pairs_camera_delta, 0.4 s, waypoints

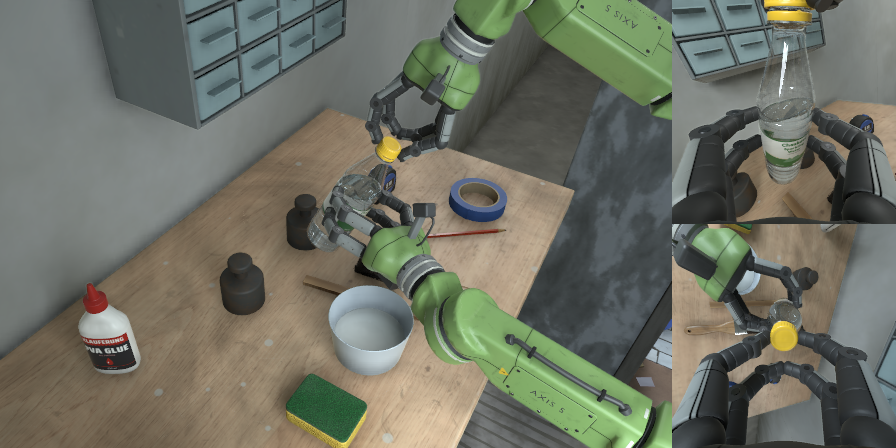R 81 -117 762, -44 60 67, -84 -54 -6, 24, tips 20 -19 145, 18 21 145, -18 5 141, -18 -5 141. L 26 -30 819, -50 -61 61, 80 -7 59, 51, tips 19 34 147, 18 -32 146, -18 -32 146, -18 34 146. Camera 1581, 3 -76 -65

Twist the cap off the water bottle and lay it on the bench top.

R: position x=-3 y=-1 z=-1 rotation rx=+4.7 ry=-6.5 rz=-6.9 grip=-15 thumb thumb_x=-1 thumb_y=+32 thumb_z=-18 index index_x=+0 index_y=-45 index_z=-28 middle middle_x=+0 middle_y=-28 middle_z=-19 ring ring_x=+0 ring_y=+28 ring_z=-19 | L: position x=+0 y=-1 z=+0 rotation rx=-0.2 ry=+0.0 rz=+0.4 grip=-15 thumb thumb_x=+0 thumb_y=-14 thumb_z=-3 index index_x=+1 index_y=+17 index_z=-3 middle middle_x=+0 middle_y=+18 middle_z=-4 ring ring_x=+1 ring_y=-19 ring_z=-4
